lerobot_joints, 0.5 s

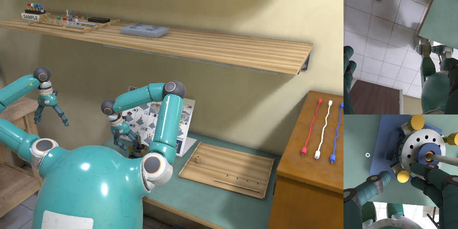R joints 155 40 -95 117 -62 86 5, 358 -20 981, 17 -26 -95, 6 -96 28, 27, tips 0 -23 146, 12 21 146, -12 22 146. L joints 124 109 -53 121 -51 115 -37, 320 341 1095, 0 0 -100, 0 -100 0, 126, tips 0 75 145, 12 -74 147, -12 -74 147. Torso joints 377. Camera -834 -500 1815, 86 20 -46, 22 -98 0
{"right_j1.pos": 155.4, "right_j2.pos": 40.1, "right_j3.pos": -95.2, "right_j4.pos": 116.6, "right_j5.pos": -62.4, "right_j6.pos": 85.5, "right_j7.pos": 5.0, "right_grip.pos": 22, "right_thumb_x.pos": 0.0, "right_thumb_y.pos": -22.9, "right_thumb_z.pos": 145.5, "right_index_x.pos": 11.5, "right_index_y.pos": 21.4, "right_index_z.pos": 146.0, "right_middle_x.pos": -11.5, "right_middle_y.pos": 22.0, "right_middle_z.pos": 146.2, "left_j1.pos": 124.3, "left_j2.pos": 108.9, "left_j3.pos": -53.4, "left_j4.pos": 121.5, "left_j5.pos": -51.2, "left_j6.pos": 115.3, "left_j7.pos": -37.2, "left_grip.pos": 100, "left_thumb_x.pos": 0.0, "left_thumb_y.pos": 75.1, "left_thumb_z.pos": 145.4, "left_index_x.pos": 11.5, "left_index_y.pos": -74.0, "left_index_z.pos": 146.6, "left_middle_x.pos": -11.5, "left_middle_y.pos": -74.0, "left_middle_z.pos": 146.6, "t1.pos": 376.9}

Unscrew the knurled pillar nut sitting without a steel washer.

{"right_j1.pos": 159.4, "right_j2.pos": 39.7, "right_j3.pos": -99.6, "right_j4.pos": 116.2, "right_j5.pos": -60.0, "right_j6.pos": 82.1, "right_j7.pos": 68.5, "right_grip.pos": 21, "right_thumb_x.pos": 0.0, "right_thumb_y.pos": -20.9, "right_thumb_z.pos": 145.5, "right_index_x.pos": 11.5, "right_index_y.pos": 21.4, "right_index_z.pos": 147.0, "right_middle_x.pos": -11.5, "right_middle_y.pos": 22.8, "right_middle_z.pos": 146.1, "left_j1.pos": 124.3, "left_j2.pos": 108.9, "left_j3.pos": -53.4, "left_j4.pos": 121.5, "left_j5.pos": -51.1, "left_j6.pos": 115.4, "left_j7.pos": -37.2, "left_grip.pos": 100, "left_thumb_x.pos": 0.0, "left_thumb_y.pos": 75.1, "left_thumb_z.pos": 145.4, "left_index_x.pos": 11.5, "left_index_y.pos": -74.0, "left_index_z.pos": 146.6, "left_middle_x.pos": -11.5, "left_middle_y.pos": -74.0, "left_middle_z.pos": 146.6, "t1.pos": 376.7}
